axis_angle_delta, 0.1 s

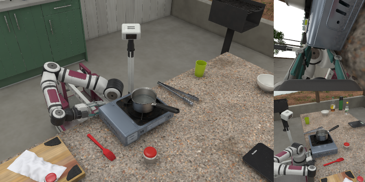R 489 -166 800, 6 97 -23, 26 -24 -94, 46. Camera 1395 -636 1719, -61 49 -62, 62 79 2

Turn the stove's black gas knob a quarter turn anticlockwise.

position: 0.1 0.0 0.0; rotation: 0.08 0.10 -0.99 0.5; gripper: 0.6
